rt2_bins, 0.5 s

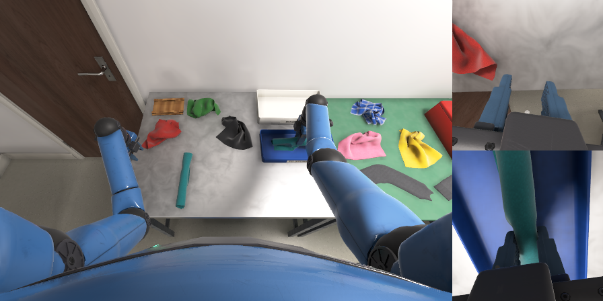R 619 -345 59, -8 0 -100, 100 -1 -8, 25. L 517 381 110, 15 -1 -99, -94 32 -14, 40. Base. Head 0 60. Camera 98 -1 865, 50 0 -87, 0 -100 0

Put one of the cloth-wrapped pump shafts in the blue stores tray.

0 109 127 115 127 140 128 203 128 128 128 128 128 128 147 128 128 128 128 128
